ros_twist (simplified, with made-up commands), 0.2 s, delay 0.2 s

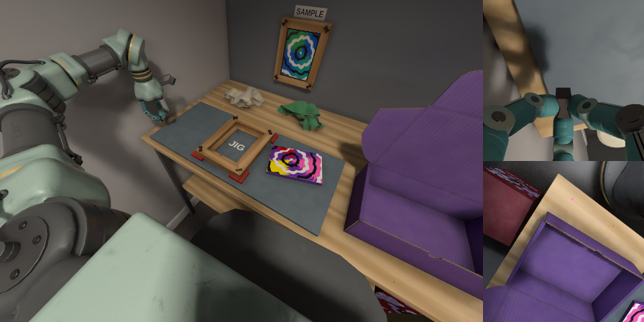R 319 -401 293, 0 0 -100, 0 100 0, 142, tips 0 -82 147, 71 41 147, -71 41 147. L 441 593 76, 0 0 -100, 15 -99 0, 7, tips 0 12 147, 10 -6 147, -9 -5 146. Base. Head 29 50. Camera 91 38 492, 56 30 -77, 48 -88 0

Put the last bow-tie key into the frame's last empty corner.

right_twist: {linear: {x: 0.000, y: 0.000, z: 0.000}, angular: {x: 0.00, y: 0.00, z: 0.00}}
right_gripper: {position: 0.142}
right_thumb: {thumb_x: 0.000, thumb_y: 0.000, thumb_z: 0.000}
right_index: {index_x: 0.000, index_y: 0.000, index_z: 0.000}
right_middle: {middle_x: 0.000, middle_y: 0.000, middle_z: 0.000}
left_twist: {linear: {x: -0.033, y: -0.221, z: 0.002}, angular: {x: 0.00, y: 0.02, z: 1.48}}
left_gripper: {position: 0.000}
left_thumb: {thumb_x: 0.000, thumb_y: 0.000, thumb_z: 0.000}
left_index: {index_x: 0.000, index_y: 0.000, index_z: 0.000}
left_middle: {middle_x: 0.000, middle_y: 0.000, middle_z: 0.000}
cmd_vel: {linear: {x: 0.000, y: 0.000}, angular: {z: 0.00}}
head: {pan: 0.00, tilt: 0.00}
